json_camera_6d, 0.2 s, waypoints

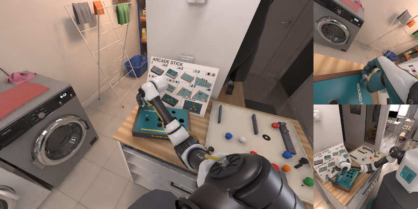R -81 8 769, -2 73 68, -70 -49 52, 13, tips 16 34 124, 23 60 125, 6 62 126, -10 40 63, -21 39 57. Base. Head -38 42. Camera 611, 1 -73 -69
{"arm": {"position": [-0.081, 0.008, 0.769], "rotation": [-0.714, 0.464, -0.523, -0.700, -0.494, 0.516], "gripper": 0.013, "thumb": [0.016, 0.034, 0.124], "index": [0.023, 0.060, 0.125], "middle": [0.006, 0.062, 0.126], "ring": [-0.010, 0.040, 0.063], "little": [-0.021, 0.039, 0.057]}, "base": [0.000, 0.000, 0.000], "head": [-0.662, 0.733]}

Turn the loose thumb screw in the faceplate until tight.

{"arm": {"position": [-0.081, 0.007, 0.769], "rotation": [-0.959, 0.178, -0.220, -0.283, -0.656, 0.700], "gripper": 0.000, "thumb": [0.017, 0.047, 0.119], "index": [0.022, 0.053, 0.123], "middle": [0.006, 0.051, 0.122], "ring": [-0.010, 0.040, 0.060], "little": [-0.020, 0.040, 0.055]}, "base": [0.000, 0.000, 0.000], "head": [-0.661, 0.733]}
